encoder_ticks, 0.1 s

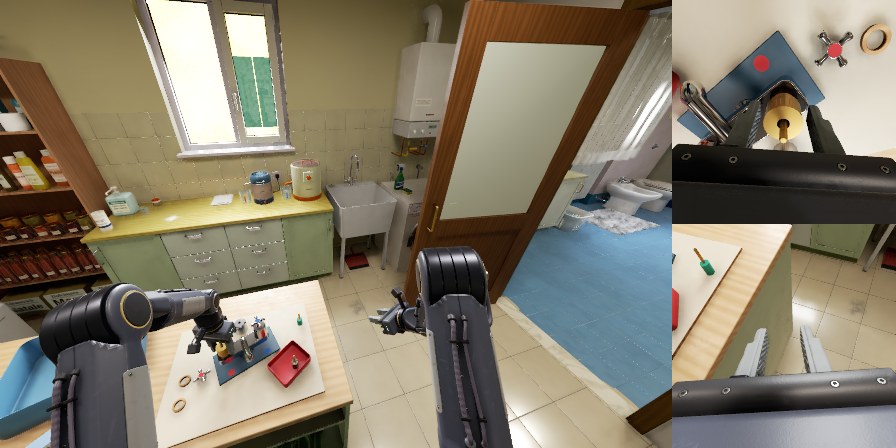R joints -11 48 -42 109 -72 -48 35, 561 -225 140, 64 43 -64, 56 -83 0, 34. L joints 6 50 -10 82 -16 46 -16, 544 302 89, 0 0 -100, 26 97 0, 49. Torso joints 522. Base. Camera 63 -12 822, 85 -12 -51, -13 -99 0
1921,2597,1575,3285,1224,1506,2452,34,2112,2616,1932,2978,1861,2567,1871,49,522,0,0,2048

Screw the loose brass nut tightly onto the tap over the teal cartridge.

1921,2597,1575,3285,1224,1506,2452,34,2066,2624,1858,2978,1940,2559,2130,49,522,0,0,2048
